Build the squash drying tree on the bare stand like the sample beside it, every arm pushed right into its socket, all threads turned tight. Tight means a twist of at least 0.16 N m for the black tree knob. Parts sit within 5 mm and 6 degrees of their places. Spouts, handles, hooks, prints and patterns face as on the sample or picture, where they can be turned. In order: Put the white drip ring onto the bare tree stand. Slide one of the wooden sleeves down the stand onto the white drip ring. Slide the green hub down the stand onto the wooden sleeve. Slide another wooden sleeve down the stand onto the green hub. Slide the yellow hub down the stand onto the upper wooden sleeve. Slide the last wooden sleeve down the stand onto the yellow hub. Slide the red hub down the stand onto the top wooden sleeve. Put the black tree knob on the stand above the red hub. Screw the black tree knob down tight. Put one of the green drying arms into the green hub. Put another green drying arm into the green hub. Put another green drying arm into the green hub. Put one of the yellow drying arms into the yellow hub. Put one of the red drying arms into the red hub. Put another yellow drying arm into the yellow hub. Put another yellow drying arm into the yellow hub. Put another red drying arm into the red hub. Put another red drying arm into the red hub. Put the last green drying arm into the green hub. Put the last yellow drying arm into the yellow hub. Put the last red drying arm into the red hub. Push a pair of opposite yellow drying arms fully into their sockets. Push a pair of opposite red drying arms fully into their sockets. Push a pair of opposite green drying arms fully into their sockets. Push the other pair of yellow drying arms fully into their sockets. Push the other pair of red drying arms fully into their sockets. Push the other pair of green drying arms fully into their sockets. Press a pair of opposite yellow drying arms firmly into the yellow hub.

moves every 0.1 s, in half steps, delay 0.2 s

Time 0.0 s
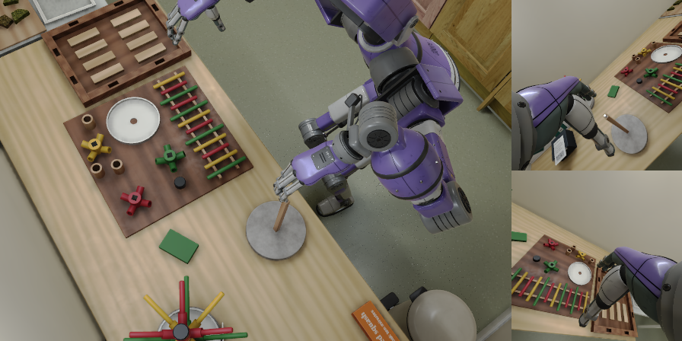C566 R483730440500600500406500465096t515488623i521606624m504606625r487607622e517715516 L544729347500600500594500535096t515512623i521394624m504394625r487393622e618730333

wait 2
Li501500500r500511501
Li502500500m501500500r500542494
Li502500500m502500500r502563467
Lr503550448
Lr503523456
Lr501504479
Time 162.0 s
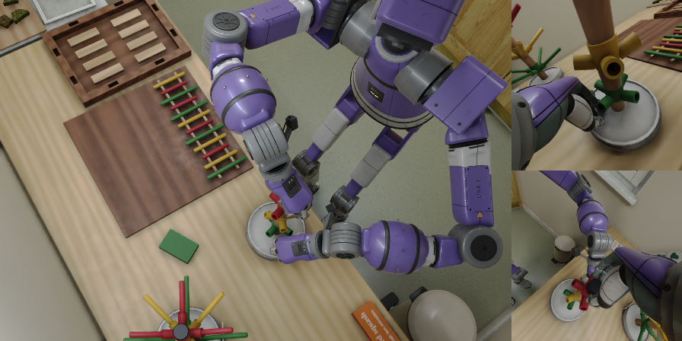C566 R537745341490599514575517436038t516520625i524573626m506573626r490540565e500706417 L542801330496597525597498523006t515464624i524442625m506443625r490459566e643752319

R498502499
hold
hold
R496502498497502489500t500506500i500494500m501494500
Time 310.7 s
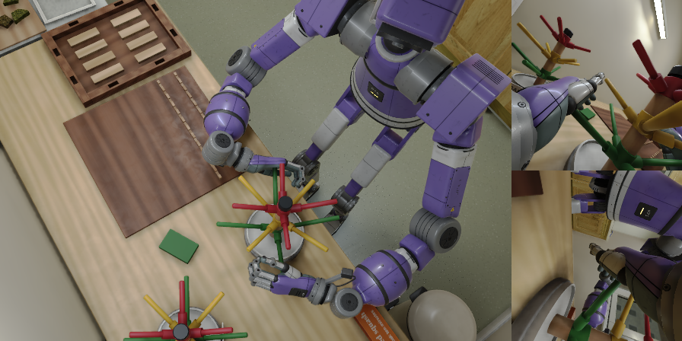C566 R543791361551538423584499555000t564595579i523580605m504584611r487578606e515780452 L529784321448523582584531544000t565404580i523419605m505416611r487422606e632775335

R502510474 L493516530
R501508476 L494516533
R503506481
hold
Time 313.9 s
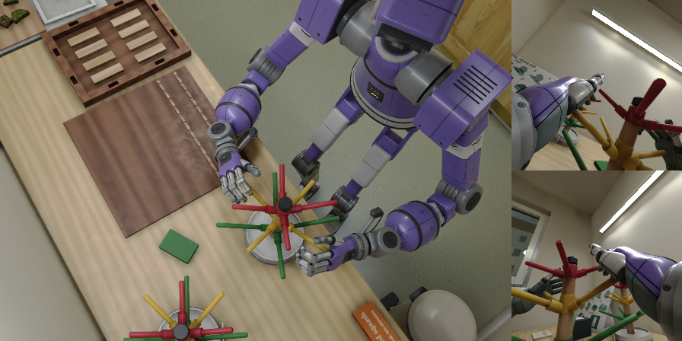C566 R519766348552516416466414463000t564595579i523580605m504584611r487578606e530790462 L545764323405508529528558577000t565404580i523419605m505416611r487422606e659789365

hold
R500500500
hold
hold
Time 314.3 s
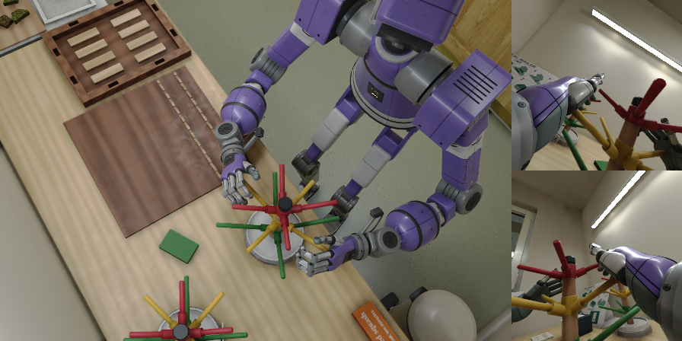C566 R520766347551515415458418461000t564595579i523580605m504584611r487578606e532791464 L546764323405508529528558577000t565404580i523419605m505416611r487422606e659789365

R505502498 L495502504
R511504497 L491504509
R513504493 L487504511
R512504490 L487506511
R514506487 L485506512
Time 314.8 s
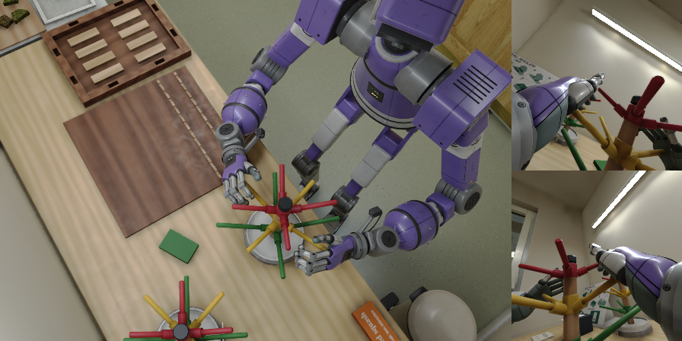C566 R521767347551515415458418461000t564595579i523580605m504584611r487578606e532791463 L545764324405508529528558577000t565404580i523419605m505416611r487422606e658790366

R517506484 L482508513
R521510482 L477510517
R526512477 L474512520
R528512476 L474512520
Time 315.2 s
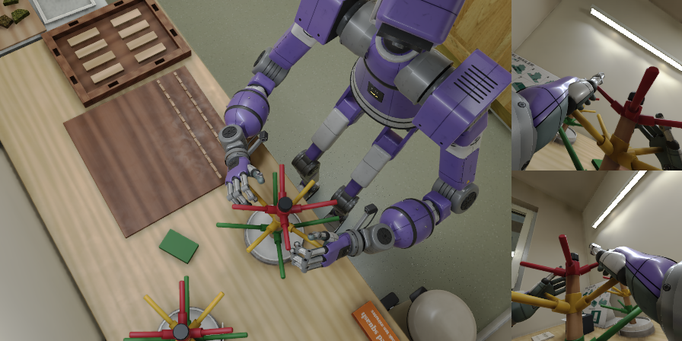C566 R523767345551515415458418461000t564595579i523580605m504584611r487578606e534792462 L542765325405508529528558577000t565404580i523419605m505416611r487422606e656790366

R529512475 L476510519
R528512476e513506484 L479510518
R525512479 L476510519
L476510519
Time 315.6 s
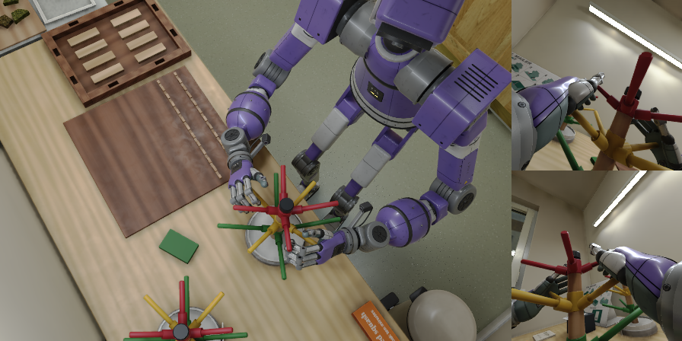C566 R525767343551515415459418460000t564595579i523580605m504584611r487578606e534792460 L540766327405509529529558576000t565404580i523419605m505416611r487422606e655791366

hold
R518510487
hold
R515508490 L484508514
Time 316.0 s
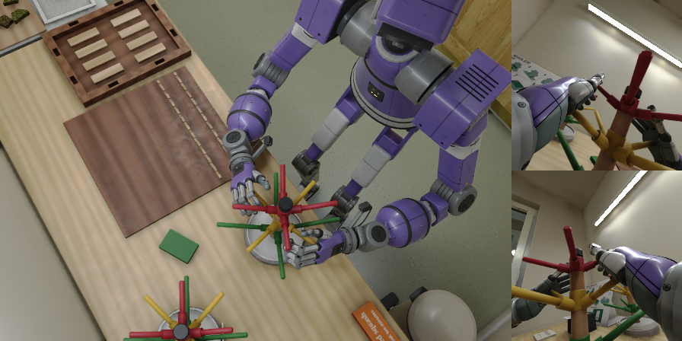C566 R526768342551516415459418460000t564595579i523580605m504584611r487578606e533791460 L539766327405510529530558576000t565404580i523419605m505416611r487422606e655790365

R502502501 L498500504
R483492516500498496500 L517490489500498504500
R451476533511490488500 L537474481482504504500
R427460543522480480500 L552462482462512503500e518488487
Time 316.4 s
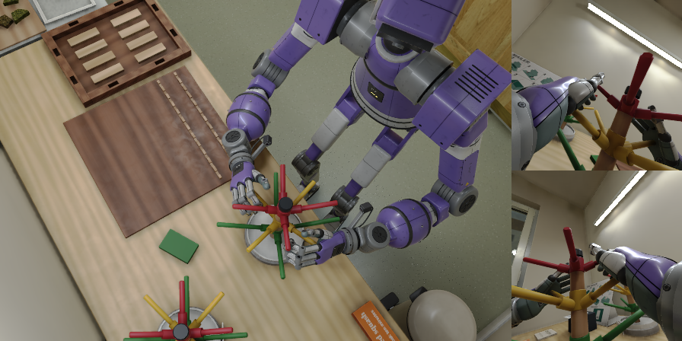C566 R526768343552516416459418459000t564595579i523580605m504584611r487578606e533791460 L540766327405510530530558576000t565404580i523419605m505416611r487422606e656790364

R417444524527474474500e390422519 L548460494452516502500
R421434492530474473500 L537462504449520502500
R446430453531474476500 L527464512448522504500
R475434423530476477500 L523466517448522509500
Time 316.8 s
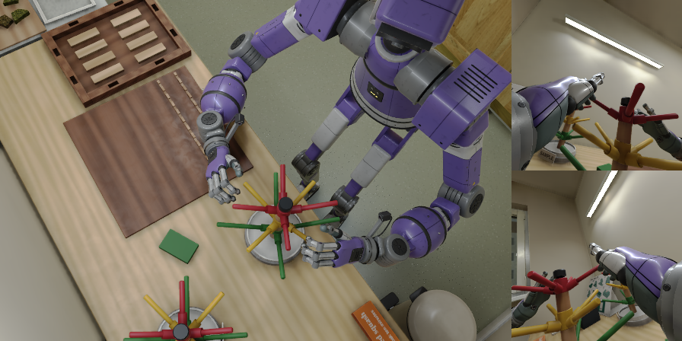C566 R512758349566519427455432441000t564595579i523580605m504584611r487578606e516781466 L550758325408518535535576554000t565404580i523419605m505416611r487422606e659788362

R515456415528478481500 L517470523451522512500
R545476424526480485500 L514472525450522514500
R558498449524484488500 L508476527450522517500e472494467
R558514472521486491500 L506478528451522519500
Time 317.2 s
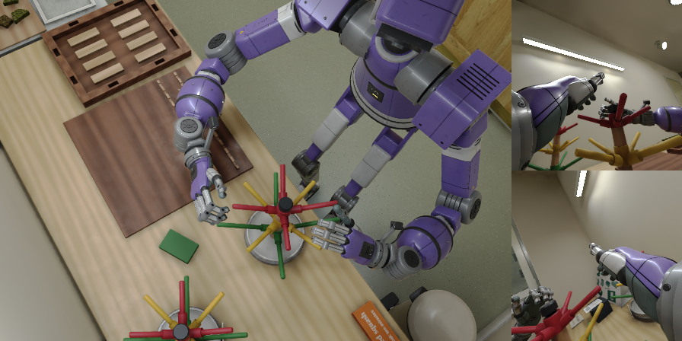C566 R509747335581522445459454421000t564595579i523580605m504584611r487578606e500763452 L554752329413526541535592515000t565404580i523419605m505416611r487422606e656787357

R549518489514490494500e494488490 L501480532451520524500
R538516497510492494500e496492498 L500484534452518527500
R520512501 L498492533456516528500
L497496532455514530500
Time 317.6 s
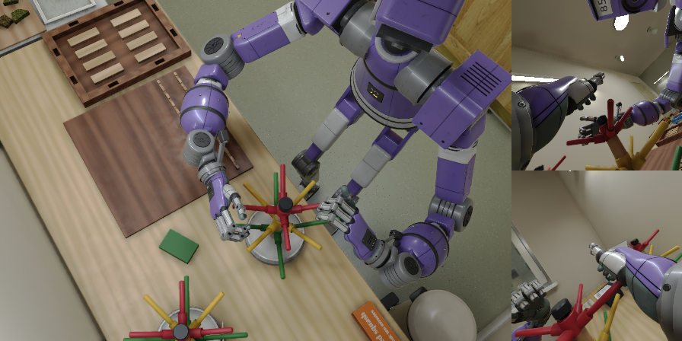C566 R521749330587523456464468412000t564595579i523580605m504584611r487578606e498758444 L555747335414528543520595477000t565404580i523419605m505416611r487422606e649786351

L494502533455510533500
L492506532457506534500
L491510529462504534500
L492512528465502531500
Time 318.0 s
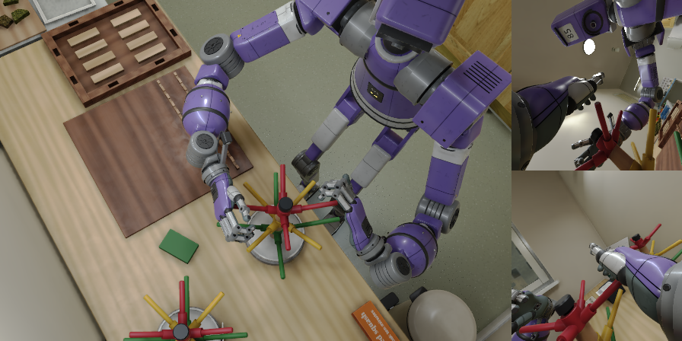C566 R522750330588522457465469412000t564595579i523580605m504584611r487578606e498758444 L554747342412522542495584446000t565404580i523419605m505416611r487422606e641787350

L491516520473500526500
L491516518476498524500e490506511
L489516512482498517500
L488514510487498511500
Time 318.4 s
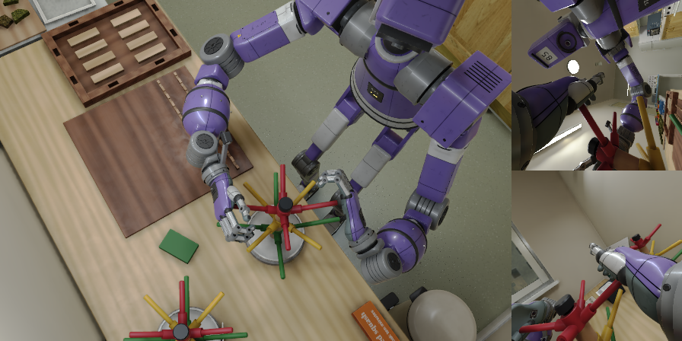C566 R522750330588522457465469412000t564595579i523580605m504584611r487578606e498758444 L552749347409512539478566428000t565404580i523419605m505416611r487422606e635789354

L491508504494500506500
hold
L500500500500500500500
hold
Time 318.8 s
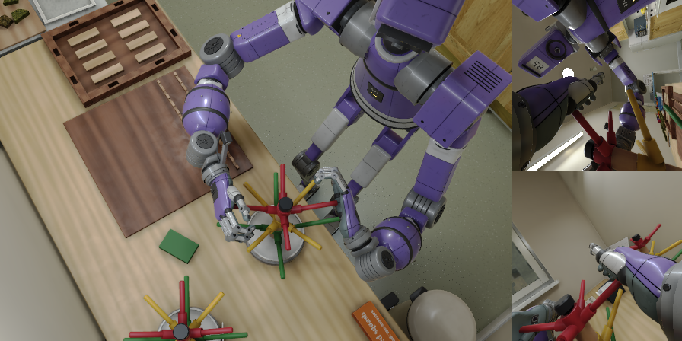C566 R522750330588522457465469412000t564595579i523580605m504584611r487578606e498758444 L550751349407508537474558423000t565404580i523419605m505416611r487422606e634790355

R502500501
R506502501 L496502500
R511504501 L489504499
R513506500 L485506499
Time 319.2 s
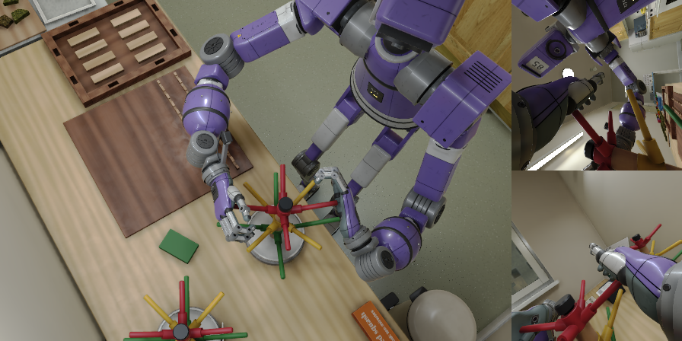C566 R523750330588522457465469412000t564595579i523580605m504584611r487578606e498758444 L550751349407508537474558423000t565404580i523419605m505416611r487422606e633790355

R515506501 L485506499
R520506501 L480506499
R521506502 L477508497
R527508501 L472510497
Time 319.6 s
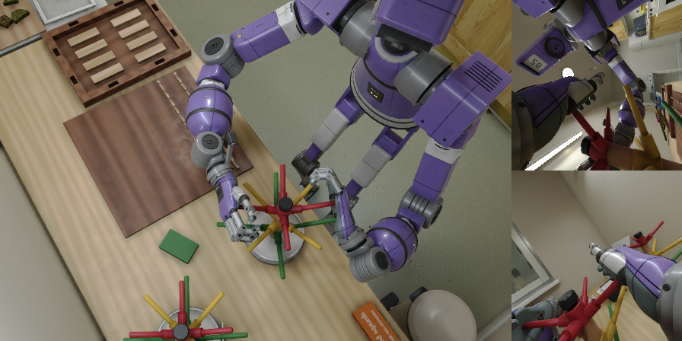C566 R526751330588522457465469412000t564595579i523580605m504584611r487578606e498759445 L547752349407508537474558423000t565404580i523419605m505416611r487422606e632790355

R532510499 L468512497
R535512498 L465512497
R532512499 L470512498
R535514498 L471510498
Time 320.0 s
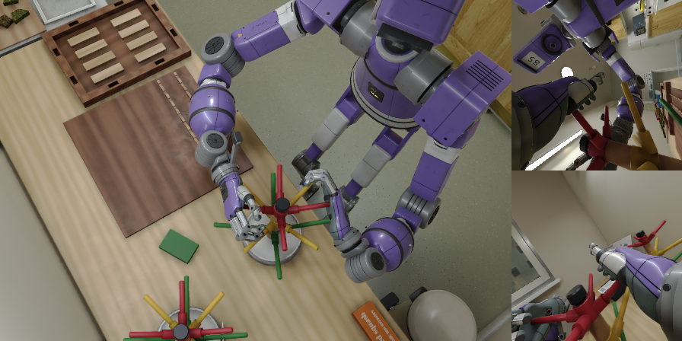C566 R528751330587523457465469412000t564595579i523580605m504584611r487578606e498759445 L544753348407508536475557422000t565404580i523419605m505416611r487422606e629790355

R538514497 L471510498
R538514497
hold
hold
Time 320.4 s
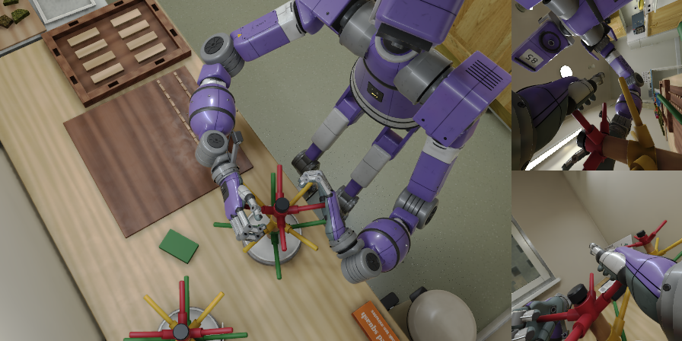C566 R528751331587524458465469411000t564595579i523580605m504584611r487578606e498758445 L542754347407508535476557422000t565404580i523419605m505416611r487422606e628790354

R536514496 L479508500
R538516497
hold
L481506501
hold
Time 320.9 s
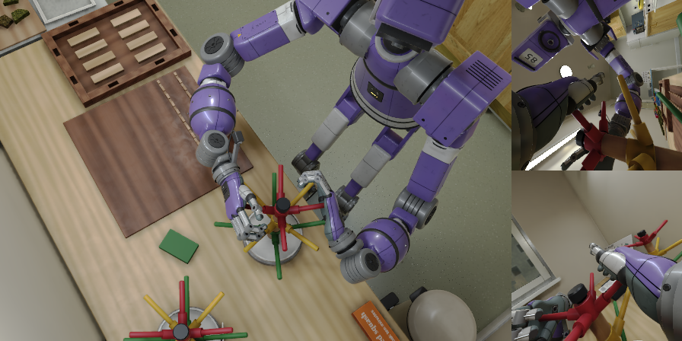C566 R529751331587524458466469411000t564595579i523580605m504584611r487578606e498758445 L542754347407508535476557421000t565404580i523419605m505416611r487422606e627790354

hold
R538516497 L479508500
hold
R539516496
R539516496
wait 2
R518508496 L498502504
R496504495 L519498503500506500500
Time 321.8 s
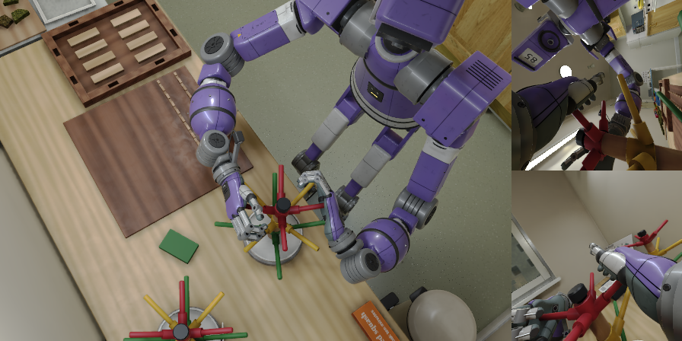C566 R529751331587524458466469411000t564595579i523580605m504584611r487578606e498758445 L542754347406508534476557421000t565404580i523419605m505416611r487422606e627790354

R456510493497504496500 L535508498487508495500
R423522496496504495500 L551524493472508490500
R422552502e517522489 L556550489462508487500
R435580507e522526489 L557570490457510484500
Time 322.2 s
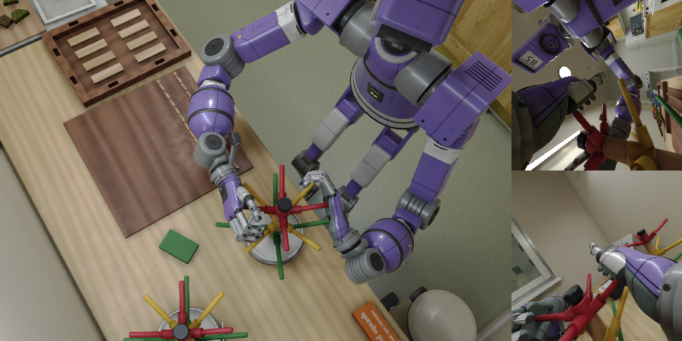C566 R526752330588523459466469411000t564595579i523580605m504584611r487578606e499759444 L546754347407511536476554420000t565404580i523419605m505416611r487422606e630789353

R457590504e525530486 L554584497457514486500
R477584501500502500500e525528482 L547588505461518493500e552482487
R488576496502502501500e523522483 L537586511469520499500e548482487
R498564492504502502500 L524580510475520505500e527490496
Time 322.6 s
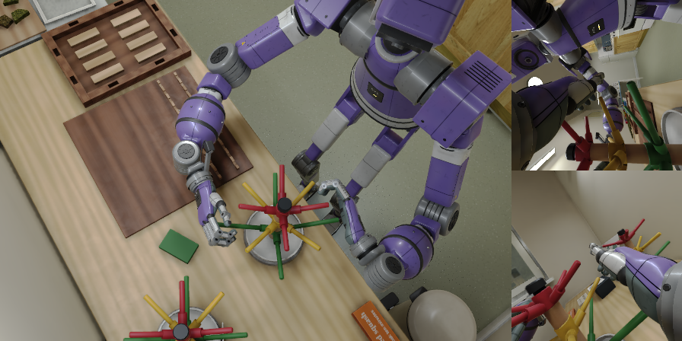C566 R512766331588521457465468412000t564595579i523580605m504584611r487578606e503765442 L557768346412531536474531409000t565404580i523419605m505416611r487422606e641786349

R505550491 L506568510480520508500e502500501
R508536493 L495556509480518508500e493496492
R506520497 L487538507484514505500e493492483
L486520501486508501500e494488481
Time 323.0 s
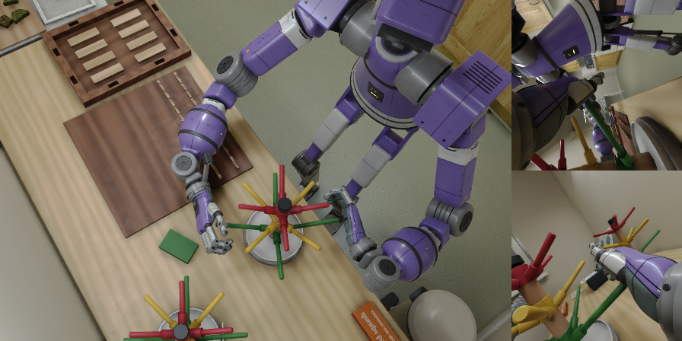C566 R511779330587522457464469412000t564595579i523580605m504584611r487578606e507769438 L563785348416536541460512409000t565404580i523419605m505416611r487422606e647784348

L489508499e495492488
hold
L500502500500500500500
hold
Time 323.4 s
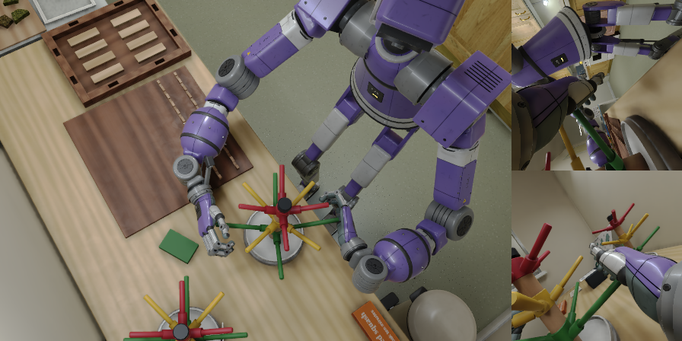C566 R512782329587523457464469412000t564595579i523580605m504584611r487578606e508769437 L560791349418538544454502411000t565404580i523419605m505416611r487422606e646782345

hold
R508502498 L497502501
R517504498 L495506502
R521506500 L490506502
R518508500 L486506501
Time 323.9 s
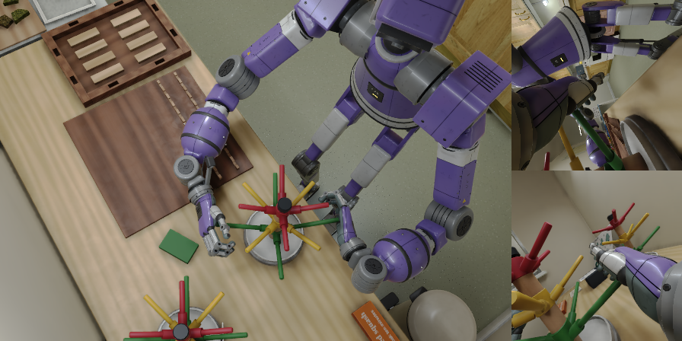C566 R513782329587523457464469412000t564595579i523580605m504584611r487578606e508770437 L560791349418538544454502411000t565404580i523419605m505416611r487422606e645782345

R520508501 L479506498
R522508501 L475506496
R529512502500500500500 L472506494
R534516500 L466508496
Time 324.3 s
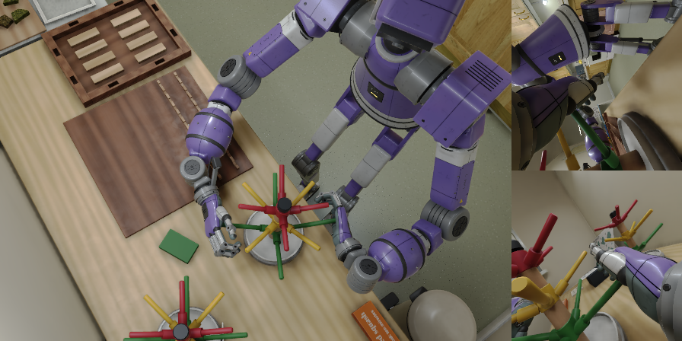C566 R516783329587523456464469412000t564595579i523580605m504584611r487578606e509771438 L557792349418538543454502411000t565404580i523419605m505416611r487422606e643783345

R536518501 L466510496
R539518498 L468508497
R539516498 L470508498
R536516496 L473508499
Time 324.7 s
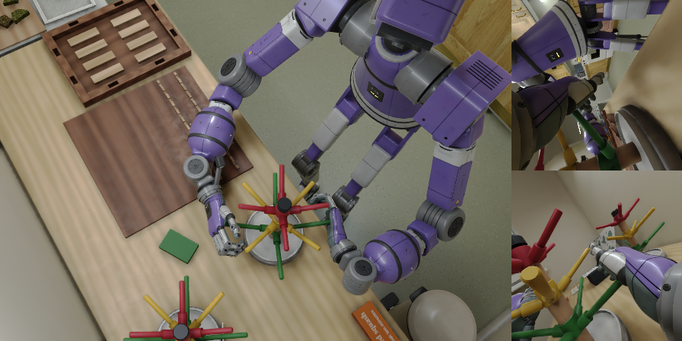C566 R518784330587524457464469412000t564595579i523580605m504584611r487578606e510772440 L554793348417538542455501411000t565404580i523419605m505416611r487422606e640783344

L475508500
hold
hold
R529514497
